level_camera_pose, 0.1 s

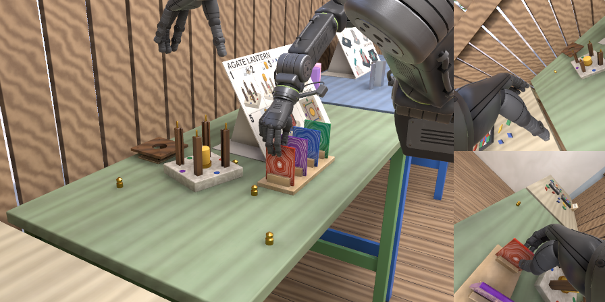R 122 401 1038, 3 100 3, -56 4 -83, 20, tips 13 23 104, 20 55 105, 5 56 105, -8 34 56, -18 33 50. L -51 118 760, 0 100 0, 84 0 -54, 81, tips 13 10 103, 18 -89 104, 3 -90 105, -11 -90 102, -24 -88 86. Base. Camera 502, 0 36 93, 100 1 0
R531600509503600503444504417020t500500500i500500500m500500500r500500500l500500500 L487529440500600500584500446081t500500500i500500500m500500500r500500500l500500500 B500500500

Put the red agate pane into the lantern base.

R531601509502600503444504417020r500501500l501500500
